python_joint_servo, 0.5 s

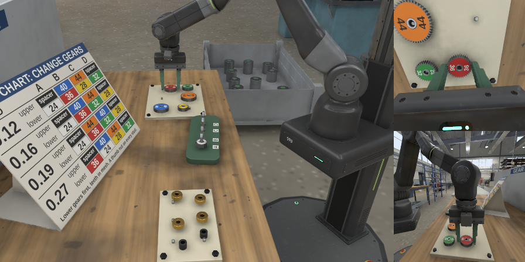R joints 46 49 70 0 60 69, 423 -463 32, 1 -1 -100, 91 -41 1, 47. Torso joints 393. Camera 924 622 529, -43 -75 -50, -87 49 0
arm.servo_j([0.795, 0.850, 1.227, 0.001, 1.051, 1.203])
arm.gripper.move(0.047)
torso.move(0.393)

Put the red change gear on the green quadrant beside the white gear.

arm.servo_j([0.713, 0.709, 1.291, 0.000, 1.143, 1.319])
arm.gripper.move(0.038)
